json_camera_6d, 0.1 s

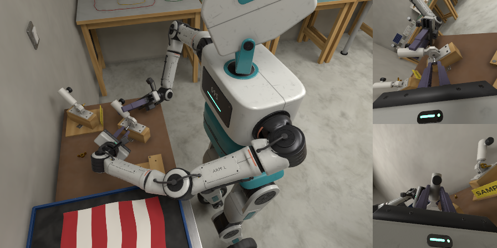R -274 -59 1136, -66 35 -67, -63 24 74, 31. L -264 32 1125, 8 -36 93, 72 67 20, 18. Base. Camera 944, 0 -67 -74
{"right": {"position": [-0.274, -0.059, 1.136], "rotation": [-0.418, -0.906, -0.066, -0.628, 0.236, 0.742], "gripper": 0.031}, "left": {"position": [-0.264, 0.032, 1.125], "rotation": [0.690, -0.651, -0.317, 0.719, 0.666, 0.197], "gripper": 0.018}, "base": [0.000, 0.000, 0.000]}

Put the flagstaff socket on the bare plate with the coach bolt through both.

{"right": {"position": [-0.274, -0.055, 1.141], "rotation": [-0.419, -0.906, -0.065, -0.626, 0.236, 0.743], "gripper": 0.000}, "left": {"position": [-0.262, 0.030, 1.127], "rotation": [0.692, -0.647, -0.321, 0.716, 0.671, 0.192], "gripper": 0.000}, "base": [0.000, 0.000, 0.000]}
